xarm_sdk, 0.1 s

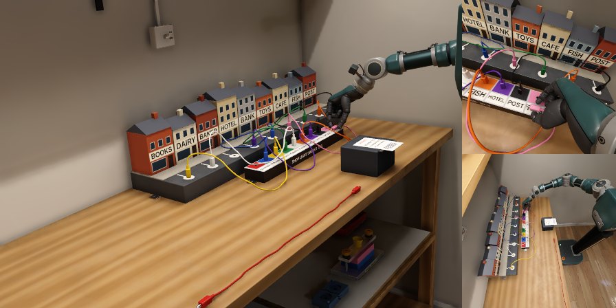R 621 -326 53, 1 39 -92, 99 -10 -3, 9, tips 15 30 124, 15 63 126, 6 44 74, -10 40 65, -21 39 59. Base. Camera -219 1170 550, 62 -71 -32, -77 -64 -8
arm.set_servo_cartesian([621.0, -326.4, 53.3, -178.2, -22.7, 83.3])
arm.set_gripper_position(80)
arm.move_thumb(14.8, 29.6, 124.4)
arm.move_index(15.1, 63.5, 125.8)
arm.move_middle(6.3, 43.8, 74.3)
arm.move_ring(-9.5, 39.9, 65.4)
arm.move_little(-21.3, 39.3, 59.5)
base.move(0.0, 0.0, 0.0)

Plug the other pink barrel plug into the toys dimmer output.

arm.set_servo_cartesian([622.2, -328.4, 54.1, -177.5, -31.5, 85.3])
arm.move_thumb(14.5, 29.8, 124.4)
arm.move_index(14.9, 63.2, 125.8)
arm.move_middle(6.4, 43.7, 74.0)
arm.move_ring(-9.5, 40.0, 65.5)
arm.move_little(-20.9, 39.3, 59.0)
